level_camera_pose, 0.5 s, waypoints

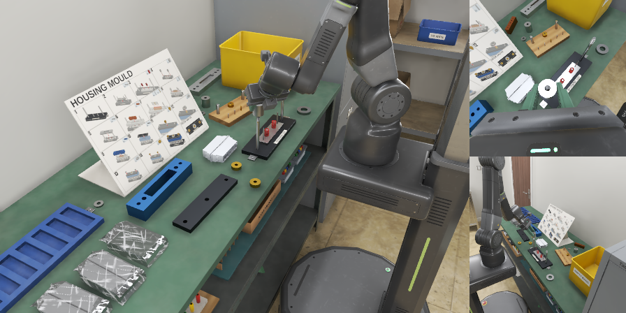R 59 588 1064, -19 77 61, 96 0 29, 33. Base. Camera 761, -1 59 81, 100 2 0
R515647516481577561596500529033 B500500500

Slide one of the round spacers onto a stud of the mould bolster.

R514650516482577561596500528023
